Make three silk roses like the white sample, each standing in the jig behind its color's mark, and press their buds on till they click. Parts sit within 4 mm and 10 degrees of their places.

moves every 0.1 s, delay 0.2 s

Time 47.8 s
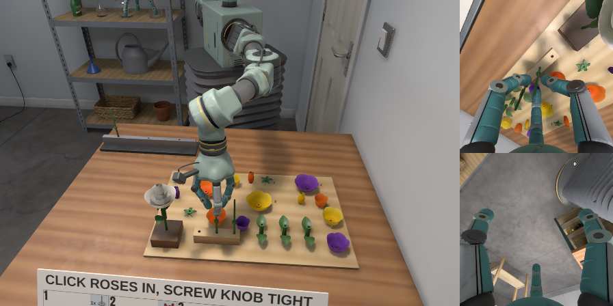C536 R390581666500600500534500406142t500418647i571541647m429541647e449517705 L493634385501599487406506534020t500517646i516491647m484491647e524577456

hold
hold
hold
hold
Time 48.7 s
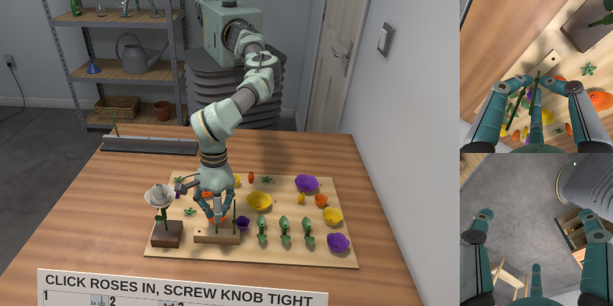C536 R390581666500600500534500406142t500418647i571541647m429541647e449517705 L493641385501599487406506534013t500514646i512493647m487492647e524579456

Lt500496500i495503500m505503500
Lt500496500i496502500m505503500
Lt500496500i496502500m505503500
Lt500499499i497502498m503502498
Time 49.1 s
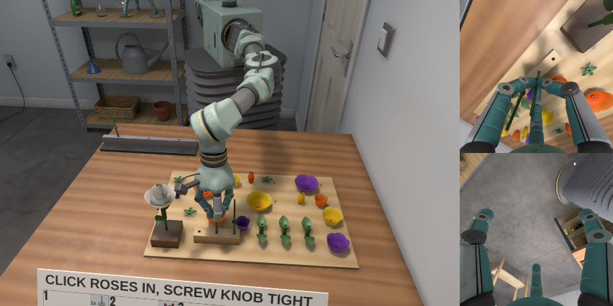C536 R390581666500600500534500406142t500418647i571541647m429541647e449517705 L493641385501599487406506534003t500510646i507496647m491495647e524579456

Lt500496497i493504495m507504495
Lt500492495i489506492m511506492
Lm510506493
L500492502i491505494
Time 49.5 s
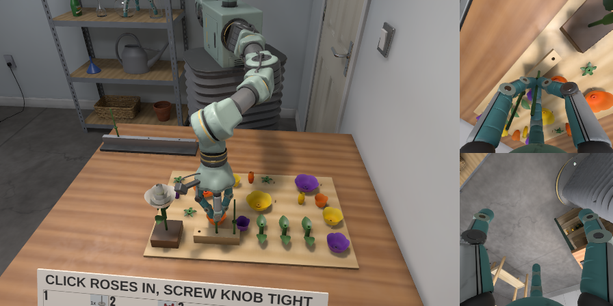C536 R390581666500600500534500406142t500418647i571541647m429541647e449517705 L493641385501599487406506534000t500509646i506497646m493496647e524579456

L500482502
L497469507i491505495
L492458516500501500500e509486502
L483457531501503500500
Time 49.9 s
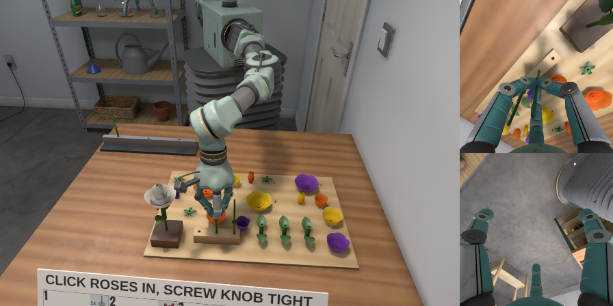C536 R390581666500600500534500406142t500418647i571541647m429541647e449517705 L492639385501599487406506534000t500509646i506497646m493496646e524579456

L475464546501505500500
L468474557501506500500
L465482562501507499500
L464487564502508499500
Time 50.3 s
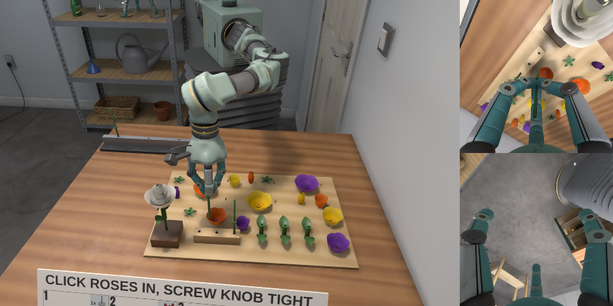C536 R390581666500600500534500406142t500418647i571541647m429541647e449517705 L488628393500599487407505537000t500509646i506497646m493496646e529576457

L463490565502509499500
L463492566503509500500
L463493566503510500500
L463495566503510500500
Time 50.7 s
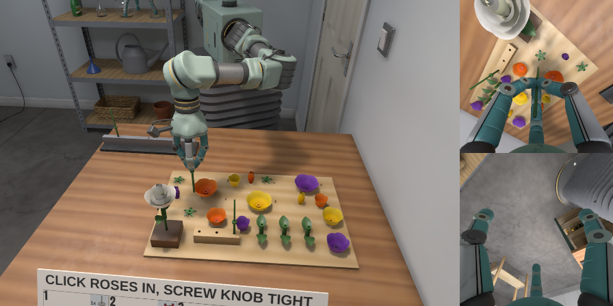C536 R390581666500600500534500406142t500418647i571541647m429541647e449517705 L475623415500599488411506546000t500509646i506497646m493496646e534577457

L463496566503511499500e481487498
L463497565502511499500e478484498
L463498565502511500500e473483498
L463498565502510500500m508506495e470482499
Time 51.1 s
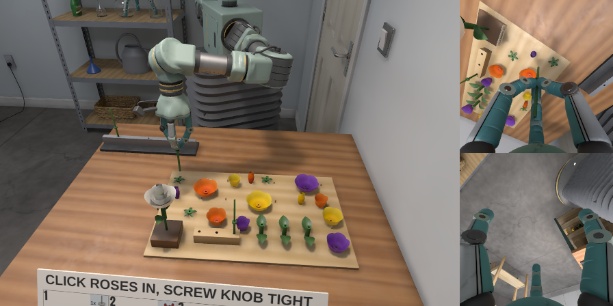C536 R390581666500600500534500406142t500418647i571541647m429541647e449517705 L462621435500600490417505555000t500509646i506497646m493496646e531576457

L463499565503510500500
L464500565503510500500
L463501565503510500500
L463502565502509501500
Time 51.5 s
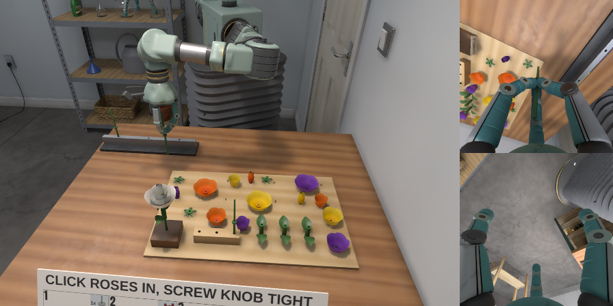C536 R390582666500600500534500406142t500418647i571541647m429541647e449517705 L450621456499600492424505565000t500509646i506497646m493496646e522570457

L463504565502508501500
L464505563502507501500
L465507561502507500500
L470509553502506500500
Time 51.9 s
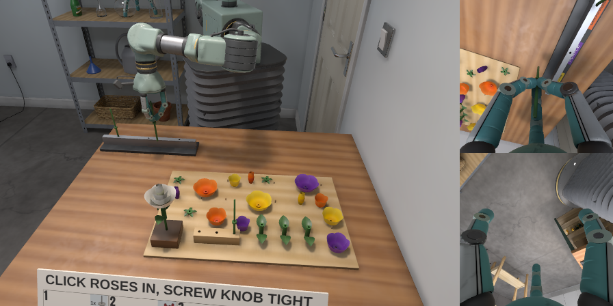C536 R390582666500600500534500406142t500418647i571541647m429541647e449517705 L439622474499600494430503571000t500509646i506497646m493496646e508565457

L477511542
L486510527501502501500
L493506514
hold
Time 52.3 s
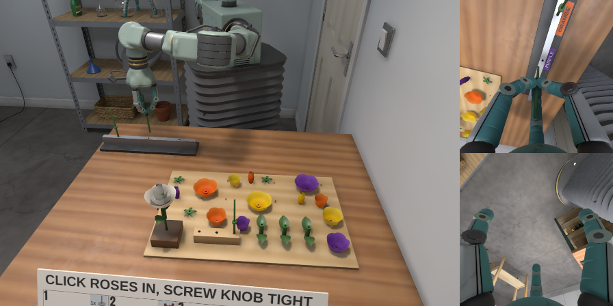C536 R390582666500600499534499406142t500418647i571541647m429541647e449517705 L428626493499600496435503576000t500509646i506497646m493496646e491564461

hold
Li492506495
hold
hold
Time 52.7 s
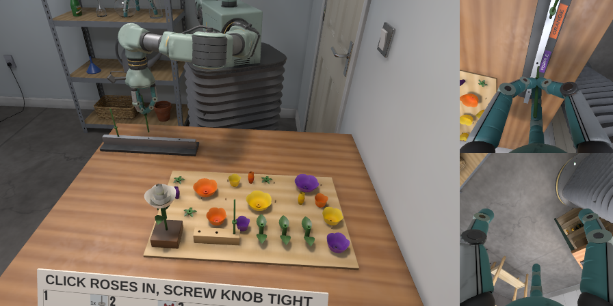C536 R390582666500600499534499406142t500418647i571541647m429541647e449517705 L427627495498600496436502576000t500509646i506497646m493496646e488565461

hold
L502499499
hold
L502499499
hold
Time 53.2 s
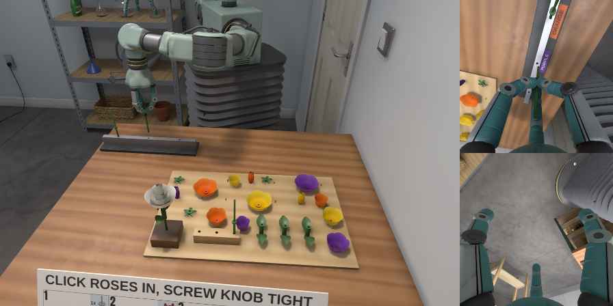C536 R390582666500600499534499406142t500418647i571541647m429541647e449517705 L427627495498600496436502576000t500509646i506497646m493496646e488565461

hold
L500505498
L498510497
L498514497
L499514498
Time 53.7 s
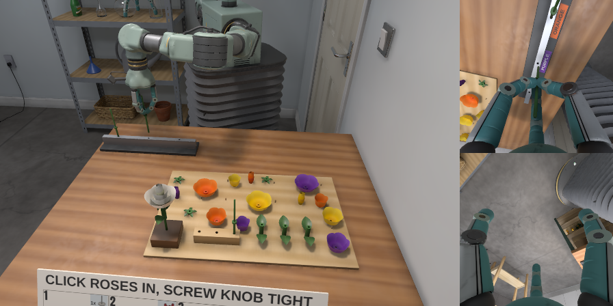C536 R390582666500600499534499406142t500418647i571541647m429541647e449517705 L427628495498600496436502577000t500509646i506497646m493496646e489565461

L500513500
L501511500
L501508500
hold
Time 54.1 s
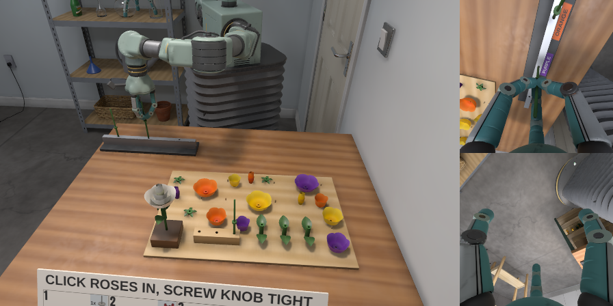C536 R390582666500600499534499406142t500418647i571541647m429541647e449517705 L426633494498600496436502576000t500509646i506497646m493496646e488567461

hold
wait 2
L502504501e498498501
L502510501e496503501
L502515501e497505500
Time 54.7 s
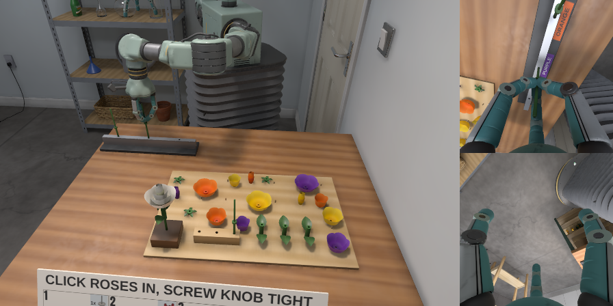C536 R390582666500600499534499406142t500418647i571541647m429541647e449517705 L426634494498600496436502576000t500509646i506497646m493496646e488568461

L502516501
L502512501
hold
hold
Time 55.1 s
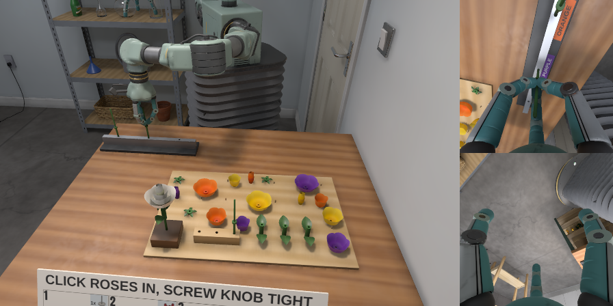C536 R390582666500600499534499406142t500418647i571541647m429541647e449517705 L426638494498600496436502576000t500509646i506497646m493496646e487569461

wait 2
Lt500496498i496503498m504503498
Lt500500499i499500500m501500500
Lt500502500i501499500m499499500
Lt500503500i502499500m498499500
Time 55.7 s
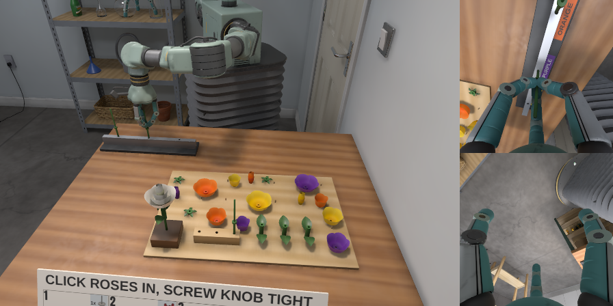C536 R390582666500600499534499406142t500418647i571541647m429541647e449517705 L426640494498600496436502576000t500509646i506497646m493496646e487570461

Lt500503500i503498499m497498499
Lt500507500i508495500m493496500
Lt500505500
Lt500504500
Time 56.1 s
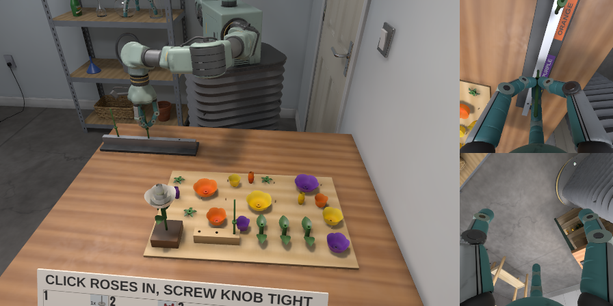C536 R390582666500600499534499406142t500418647i571541647m429541647e449517705 L426640494498600496436502576005t500512646i508496646m491495647e487570461

hold
hold
L501493500
L501484500
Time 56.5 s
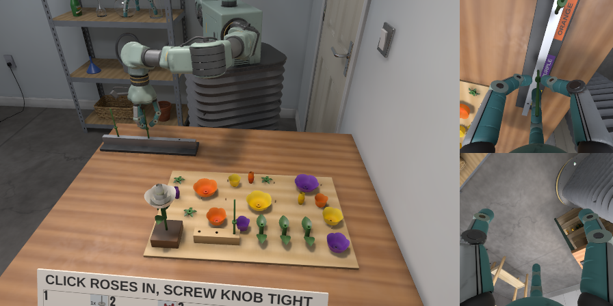C536 R390582666500600499534499406142t500418647i571541647m429541647e449517705 L426640494498600496436502576019t500517646i515492647m485491647e487570461

L501469500
L501453500
L505445494
L513445483500498500500
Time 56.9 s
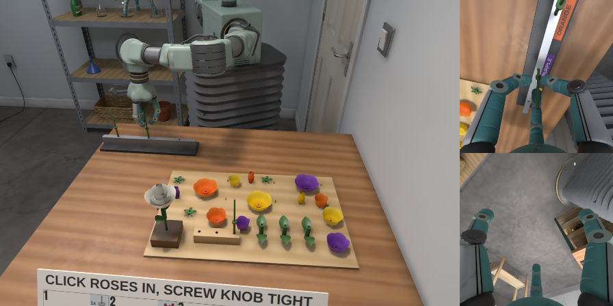C536 R390582666500600499534499406142t500418647i571541647m429541647e449517705 L426637494498600496436502576019t500518646i515491647m485491647e488569461

L523455469499496499500
L532468456499494499500
L538480448499492499500
L540487444499491499500
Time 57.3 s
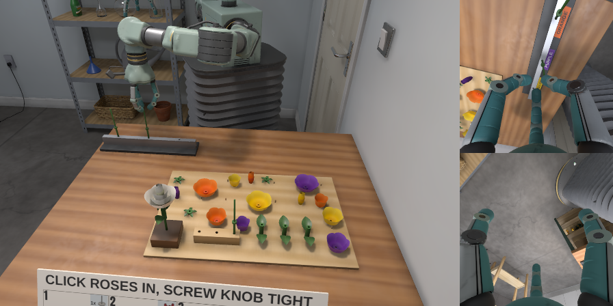C536 R390582666500600499534499406142t500418647i571541647m429541647e449517705 L429620490497600496434502575019t500518646i515491647m485491647e494561461

L541491443499490499500
L541493443499490499500
L541495443498489500500
L541496443498488500500
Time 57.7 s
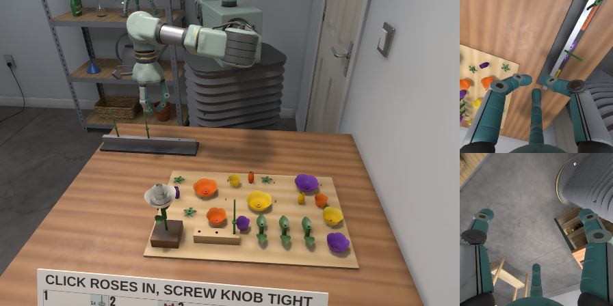C536 R390582666500600499534499406142t500418647i571541647m429541647e449517705 L441615473499600495428503569019t500518646i515491647m485491647e510562458

L541497443498488500500
L542498443498487499500
L542499443498487499500
L541499443498487499500
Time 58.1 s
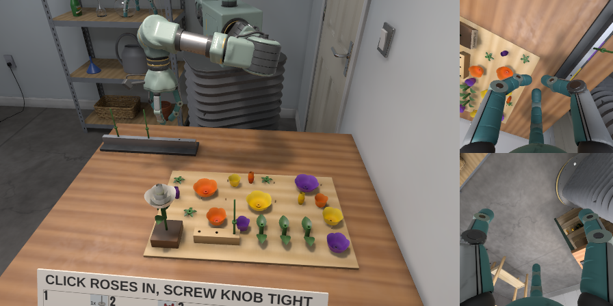C536 R390582666500600499534499406142t500418647i571541647m429541647e449517705 L454613454499600494420503559019t500518646i515491647m485491647e524568457

L541500443497487499500
L541500443497488499500
L541501443497488499500
L541502442498488500500
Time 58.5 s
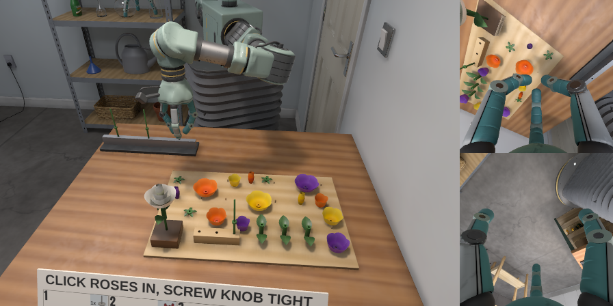C536 R390581666500600499534499406142t500418647i571541647m429541647e449517705 L467614436501600492412504547019t500518646i515491647m485491647e532574457

L541502442497488500500
L541503442497488500500
L541503443497489500500
L541504443497490500500
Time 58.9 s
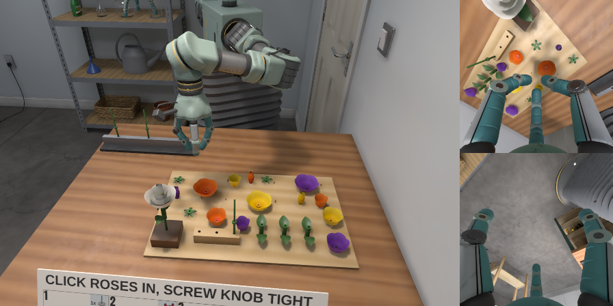C536 R390581666500600500534500406142t500418647i571541647m429541647e449517705 L480615417502600491406505535019t500518646i515491647m485491647e536577458

L540506444497491500500
L538508446497492499500e478483498
L533509454498494500500
L525509465498496500500
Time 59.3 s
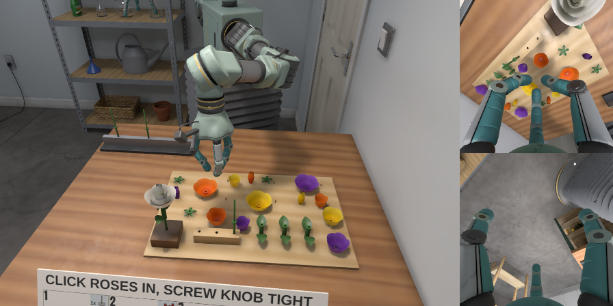C536 R390581666500600500534500406142t500418647i571541647m429541647e449517705 L494617398503599489403505524019t500518646i515491647m485491647e535576458

L516507478498497500500
L508504489
hold
hold
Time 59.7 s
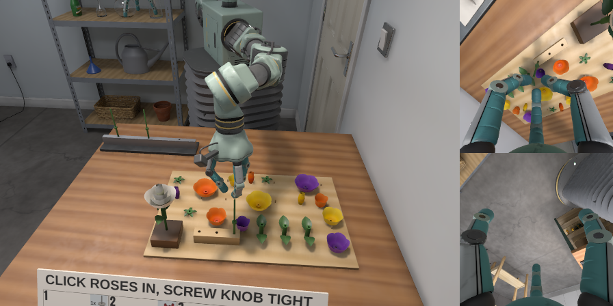C536 R390581666500600500534500406142t500418647i571541647m429541647e449517705 L503621385504599489402506518019t500518646i515491647m485491647e527572457

hold
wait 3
L500498503
hold
hold
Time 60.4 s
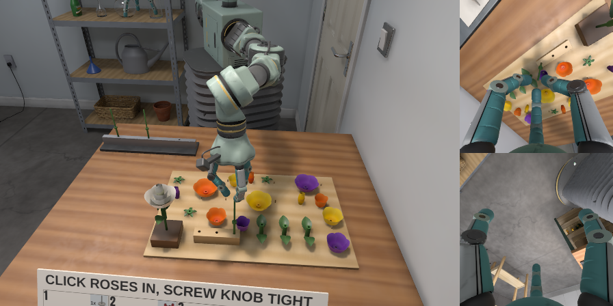C536 R390581666500600500534500406142t500418647i571541647m429541647e449517705 L504621384504599488402506517019t500518646i515491647m485491647e526572457

hold
hold
L501506502
L501516502
L502528502
